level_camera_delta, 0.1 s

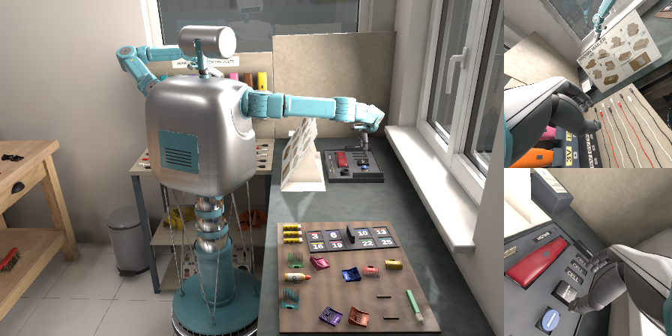R 482 781 1771, 2 100 -1, 9 0 100, 75, tips 15 2 124, 21 92 126, 4 92 126. L -197 525 1926, 0 100 0, -99 0 -13, 30, tips 15 -24 125, 21 -69 125, 4 -69 125. Base. Camera 878, -2 44 90, 100 5 0

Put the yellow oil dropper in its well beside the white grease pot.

R501497503500500500512t500494500i500505500m500506500 L500500500500500500501t500501500i500501500m500500500 B500500500
